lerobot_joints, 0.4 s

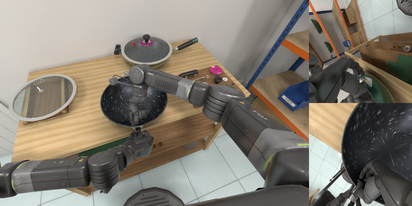R joints 62 9 -74 62 87 -94 46, 384 16 68, -89 9 -45, 46 21 -86, 2, tips 17 33 106, 19 57 108, 7 43 69, -10 41 61, -21 40 55. L joints 44 35 -93 131 -4 -62 -25, 336 2 88, 88 0 -47, 18 92 34, 18, tips 14 -28 124, 24 -59 125, 5 -63 125, -10 -43 56, -22 -42 51. Torso joints 385. Base. Head -10 52. Camera 67 -12 630, 60 -11 -79, -17 -98 0
{"right_j1.pos": 61.6, "right_j2.pos": 9.4, "right_j3.pos": -74.0, "right_j4.pos": 62.2, "right_j5.pos": 87.4, "right_j6.pos": -93.5, "right_j7.pos": 45.9, "right_grip.pos": 3, "right_thumb_x.pos": 17.3, "right_thumb_y.pos": 32.6, "right_thumb_z.pos": 105.5, "right_index_x.pos": 19.2, "right_index_y.pos": 56.6, "right_index_z.pos": 108.3, "right_middle_x.pos": 6.6, "right_middle_y.pos": 43.5, "right_middle_z.pos": 68.7, "right_ring_x.pos": -9.9, "right_ring_y.pos": 41.0, "right_ring_z.pos": 60.6, "right_little_x.pos": -21.1, "right_little_y.pos": 40.3, "right_little_z.pos": 55.0, "left_j1.pos": 44.4, "left_j2.pos": 35.1, "left_j3.pos": -92.6, "left_j4.pos": 131.3, "left_j5.pos": -4.4, "left_j6.pos": -62.4, "left_j7.pos": -25.4, "left_grip.pos": 19, "left_thumb_x.pos": 14.5, "left_thumb_y.pos": -27.9, "left_thumb_z.pos": 124.2, "left_index_x.pos": 23.8, "left_index_y.pos": -58.9, "left_index_z.pos": 125.4, "left_middle_x.pos": 5.3, "left_middle_y.pos": -63.3, "left_middle_z.pos": 125.1, "left_ring_x.pos": -10.0, "left_ring_y.pos": -43.0, "left_ring_z.pos": 55.5, "left_little_x.pos": -21.9, "left_little_y.pos": -41.7, "left_little_z.pos": 50.6, "t1.pos": 385.5, "forward.pos": 0.0, "left.pos": 0.0, "turn_left.pos": 0.0, "pan.pos": -9.9, "tilt.pos": 52.1}

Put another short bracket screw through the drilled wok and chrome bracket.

{"right_j1.pos": 65.2, "right_j2.pos": 9.6, "right_j3.pos": -72.5, "right_j4.pos": 59.0, "right_j5.pos": 89.1, "right_j6.pos": -96.9, "right_j7.pos": 43.4, "right_grip.pos": 3, "right_thumb_x.pos": 17.2, "right_thumb_y.pos": 33.5, "right_thumb_z.pos": 106.7, "right_index_x.pos": 18.2, "right_index_y.pos": 58.6, "right_index_z.pos": 108.3, "right_middle_x.pos": 6.6, "right_middle_y.pos": 43.5, "right_middle_z.pos": 70.7, "right_ring_x.pos": -9.9, "right_ring_y.pos": 41.0, "right_ring_z.pos": 62.1, "right_little_x.pos": -21.1, "right_little_y.pos": 39.8, "right_little_z.pos": 56.5, "left_j1.pos": 44.4, "left_j2.pos": 35.1, "left_j3.pos": -92.6, "left_j4.pos": 131.2, "left_j5.pos": -4.4, "left_j6.pos": -62.3, "left_j7.pos": -25.4, "left_grip.pos": 3, "left_thumb_x.pos": 13.5, "left_thumb_y.pos": -48.3, "left_thumb_z.pos": 117.9, "left_index_x.pos": 22.7, "left_index_y.pos": -54.1, "left_index_z.pos": 124.0, "left_middle_x.pos": 5.2, "left_middle_y.pos": -47.1, "left_middle_z.pos": 117.9, "left_ring_x.pos": -10.2, "left_ring_y.pos": -43.3, "left_ring_z.pos": 56.0, "left_little_x.pos": -21.5, "left_little_y.pos": -41.7, "left_little_z.pos": 50.7, "t1.pos": 385.7, "forward.pos": -0.1, "left.pos": 0.1, "turn_left.pos": 0.0, "pan.pos": -10.0, "tilt.pos": 52.1}
